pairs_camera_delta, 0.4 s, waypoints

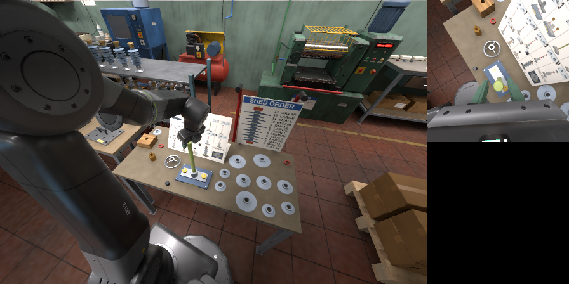R -114 5 663, -26 47 84, 70 -50 50, 42. Base. Head -62 45. Camera 763, 0 -71 -71

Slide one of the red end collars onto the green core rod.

position x=+30 y=-48 z=-40 rotation rx=+1.0 ry=+2.6 rz=+4.0 grip=+12 | base forward=+0 left=+0 turn_left=+0.0
